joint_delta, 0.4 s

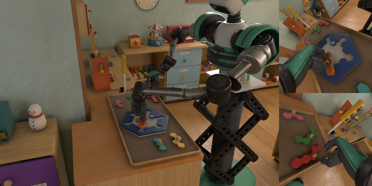R joints 33 74 -64 136 20 -92 114, 349 -291 845, 1 0 -100, 67 -75 0, 28, tips 15 25 125, 23 68 126, 6 68 126, -10 40 66, -21 39 60. L joints 67 23 -70 62 97 -75 -72, 522 50 847, -3 5 -100, 23 97 4, 7, tips 15 -35 125, 24 -55 125, 7 -58 126, -10 -41 63, -22 -39 57. Torso joints 288. Base. Camera 819 1051 1485, -24 -87 -43, -96 28 -2

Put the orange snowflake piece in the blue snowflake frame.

R502498501501501498497499t500500500i500500500m500499500r500500499l500500499 L492502502497498509488496t500498499i500501500m500502499r500500500l500500500 B500500500
